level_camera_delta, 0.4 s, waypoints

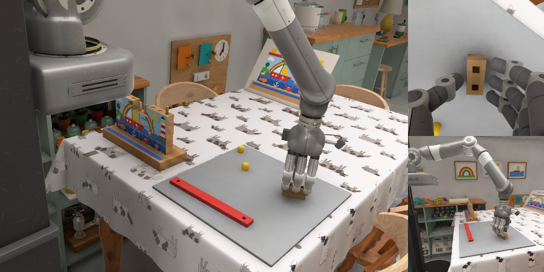R 313 552 910, -1 100 -2, -27 -3 -96, 38, tips 0 -32 175, 30 29 178, 0 30 178, -30 29 178. Base. Camera 612, 3 43 90, 100 -8 0

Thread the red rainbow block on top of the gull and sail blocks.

R500524500500501500492t500504500i500496500m500496500r500496500 B500500500
